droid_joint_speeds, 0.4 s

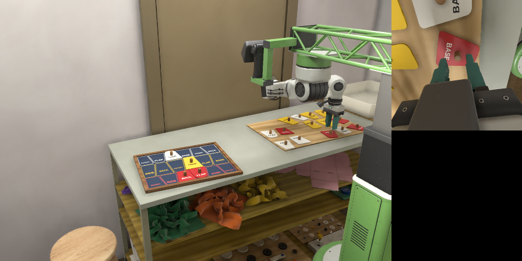R joints 3 74 90 124 -76 -99 -38, 468 -304 59, 0 0 -100, -100 -3 0, 33. Torso joints 365. Base. Camera -735 1030 762, 84 -38 -39, -42 -91 -3

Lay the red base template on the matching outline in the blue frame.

[0.00, -0.01, 0.01, 0.00, 0.01, 0.00, 0.00, 0.65, 0.000, 0.000, 0.000, 0.000]
